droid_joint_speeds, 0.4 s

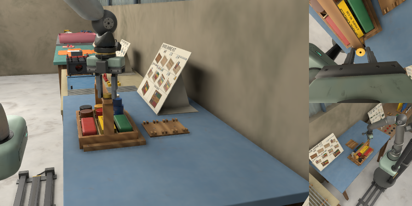R joints 14 8 24 127 -4 47 -50, 405 54 177, 0 0 -100, 89 -46 0, 35. Torso joints 518. Base. Camera 286 -946 441, 26 92 -28, 96 -27 0

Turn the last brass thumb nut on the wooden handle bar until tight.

[0.16, 0.01, 0.18, 0.00, -0.04, 0.01, -1.96, 0.68, 0.000, 0.000, 0.000, 0.000]
